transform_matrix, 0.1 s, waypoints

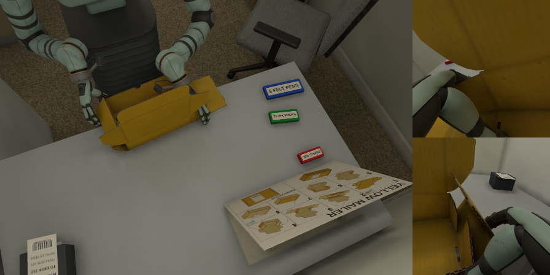R 398 -132 856, 41 44 -80, 78 -62 6, 81, tips 12 -11 103, 17 89 104, 3 90 105. L 511 142 821, 36 -16 -92, -74 -64 -18, 81, tips 15 5 103, 18 -89 104, 3 -90 106. Base. Camera 928 -44 1760, -32 20 -93, 39 92 6
right matrix: 0.477 0.779 0.407 0.398 0.648 -0.624 0.436 -0.132 0.594 0.055 -0.803 0.856; gripper: 0.081; thumb: 0.012 -0.011 0.103; index: 0.017 0.089 0.104; middle: 0.003 0.090 0.105
left matrix: 0.562 -0.744 0.360 0.511 -0.749 -0.643 -0.158 0.142 0.349 -0.181 -0.919 0.821; gripper: 0.081; thumb: 0.015 0.005 0.103; index: 0.018 -0.089 0.104; middle: 0.003 -0.090 0.106
base: 0.000 0.000 0.000

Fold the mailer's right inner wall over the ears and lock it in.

right matrix: 0.339 0.871 0.355 0.417 0.761 -0.476 0.441 -0.116 0.553 0.121 -0.824 0.860; gripper: 0.080; index: 0.018 0.090 0.104
left matrix: 0.585 -0.717 0.378 0.512 -0.737 -0.665 -0.121 0.144 0.338 -0.208 -0.918 0.811; thumb: 0.008 0.005 0.103; middle: 0.003 -0.089 0.105
